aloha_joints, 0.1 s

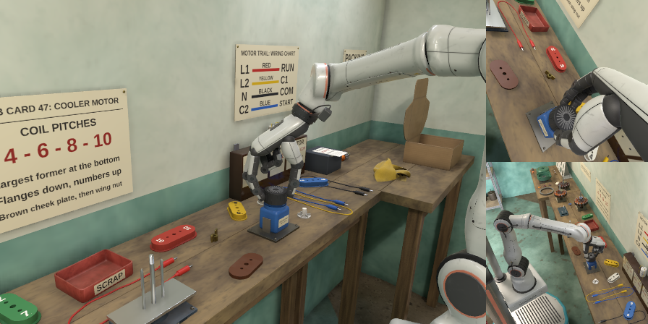R joints 40 -4 109 9 68 -84, 477 -231 107, -11 -4 -99, 97 23 -11, 48, tips 20 31 176, 34 101 178, 9 101 178, -14 60 80, -31 60 72. Torso joints 306. Camera 267 637 448, 31 -91 -29, -94 -33 2
[0.704, -0.072, 1.909, 0.164, 1.195, -1.474, 0.36, 0.020, 0.031, 0.176, 0.034, 0.101, 0.178, 0.009, 0.101, 0.178, -0.014, 0.060, 0.080, -0.031, 0.060, 0.072, 0.306]

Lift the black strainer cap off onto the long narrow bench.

[0.726, 0.028, 1.797, 0.136, 1.433, -1.871, 0.25, 0.025, 0.072, 0.164, 0.032, 0.081, 0.173, 0.008, 0.080, 0.171, -0.014, 0.060, 0.079, -0.031, 0.060, 0.072, 0.307]
